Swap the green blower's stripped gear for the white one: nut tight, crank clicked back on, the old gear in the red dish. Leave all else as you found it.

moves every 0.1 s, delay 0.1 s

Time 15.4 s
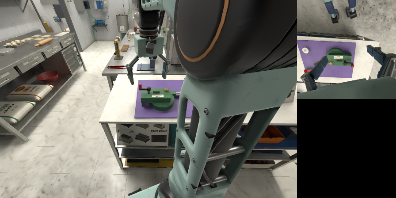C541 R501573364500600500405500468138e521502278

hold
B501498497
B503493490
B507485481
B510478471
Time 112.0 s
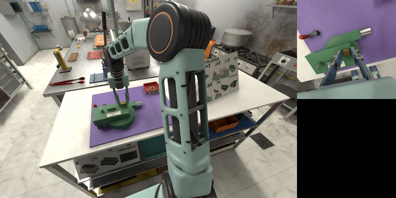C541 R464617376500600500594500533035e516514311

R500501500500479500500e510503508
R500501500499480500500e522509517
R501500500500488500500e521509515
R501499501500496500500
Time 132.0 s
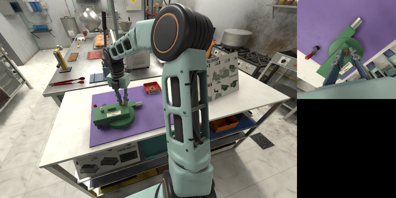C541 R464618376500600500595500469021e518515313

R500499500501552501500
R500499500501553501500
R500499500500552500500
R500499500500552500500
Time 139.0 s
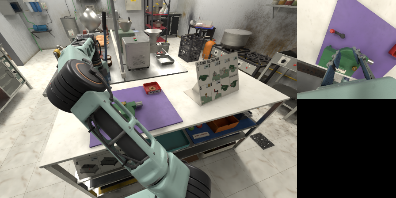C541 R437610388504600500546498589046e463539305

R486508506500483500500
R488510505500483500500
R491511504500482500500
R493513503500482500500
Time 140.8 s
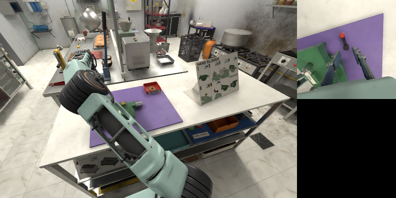C541 R428627392505600502469500595046e460548311

R499520499
R498521499
R499517500
R500516500
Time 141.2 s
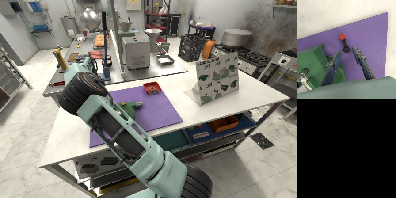C541 R427634391505600501469500595046e459550311

R500514500
R500508500
hold
hold
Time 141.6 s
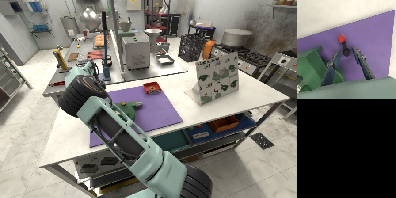C541 R427639391506600502469500595046e458552311

hold
R500500500500500500460
R500500500500500500460
R500500500500500500460
R500500500500500500464
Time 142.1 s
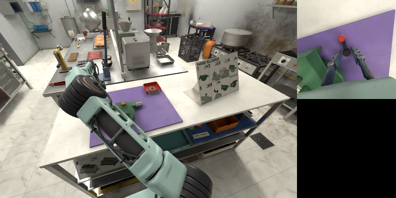C541 R427639391505600502469500595036e458552311

hold
hold
hold
hold
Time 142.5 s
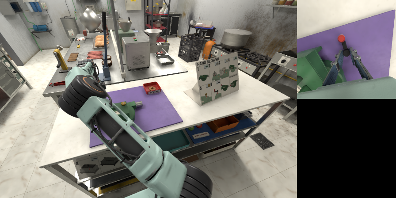C541 R427639391505600502469500595025e458552311

R500490500
R500473500e503493497
R501458500500500501500e506488498
R500451500
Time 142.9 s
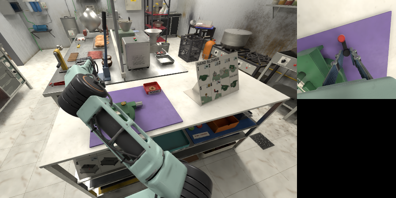C541 R427634391505600502469500595024e459550310

R502450495499500501500
R505452486499500501500
R509461473499500502500
R513474461
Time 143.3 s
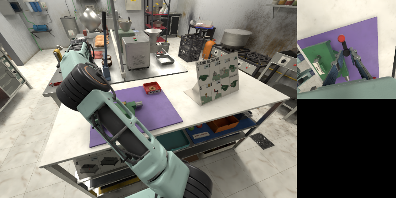C541 R428613389503600501469500595024e463541308

R516486453499500501500
R517492450e514466453
R515499457499500500500e513475462
R509509470499500500500
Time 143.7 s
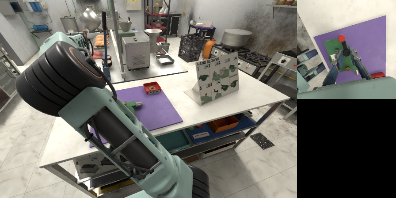C541 R435604370500600501469499595024e470524289

R505513484
R502507494499500500500
hold
hold
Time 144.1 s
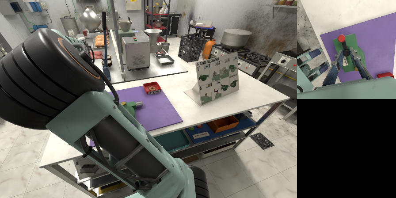C541 R438608361500600500469500595024e473520282

R500500500
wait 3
R500500501500499500500
R501501501
R501506501
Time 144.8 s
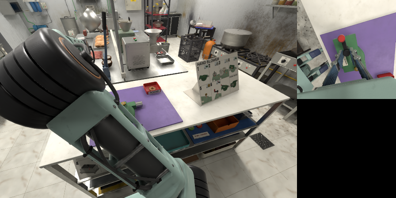C541 R438608361500600500468500595024e473520282

R500510500
hold
R500502500
hold
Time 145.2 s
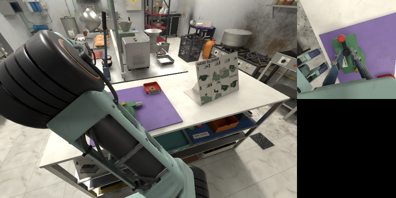C541 R438611361500600500468500595024e472521282

hold
R500504500
R500507500
R500508500
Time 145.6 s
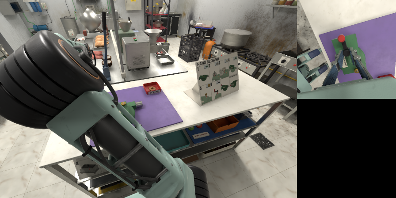C541 R438612361500600500468500595024e472521283

R500509500
R500511500
R500512500
hold
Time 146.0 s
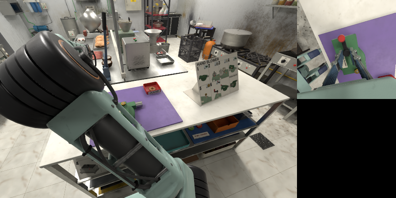C541 R437612362499600500468499595024e471521283

hold
R500508500
R500504500
R500500500
R500497500
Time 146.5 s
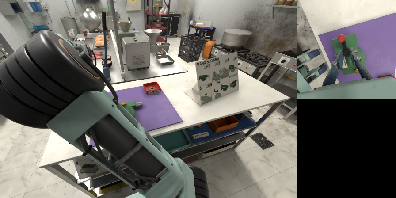C541 R438612361499600500468499595024e472521283

hold
hold
hold
R500498500500500500525
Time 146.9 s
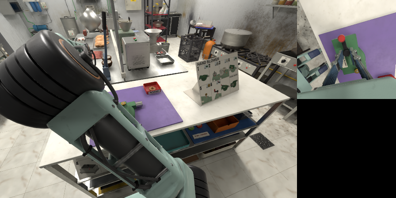C541 R438611361500600500468500595024e472521282

hold
hold
hold
hold
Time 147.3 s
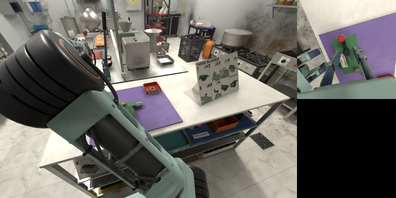C541 R438611361500600500468500595050e472521283

hold
R500493500
R500480501
R500467501
R499461502
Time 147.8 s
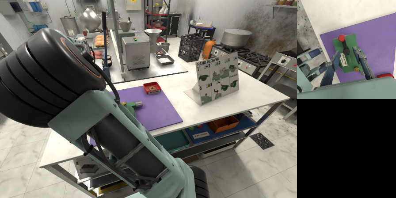C541 R438607361500600500468500595050e473520282

R499463502
R500469501
R500479501e500500501
R500491501
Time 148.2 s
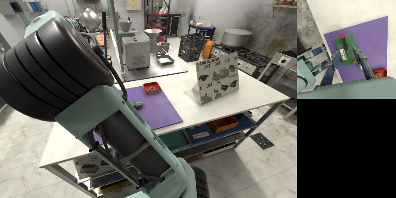C541 R437591362500600500468500595050e476518283

hold
hold
hold
hold
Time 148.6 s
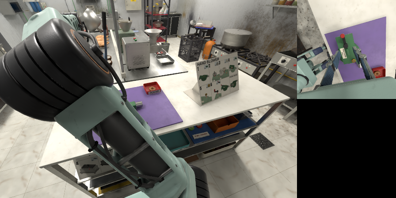C541 R437589362500600500468500595050e476518283

hold
hold
hold
hold
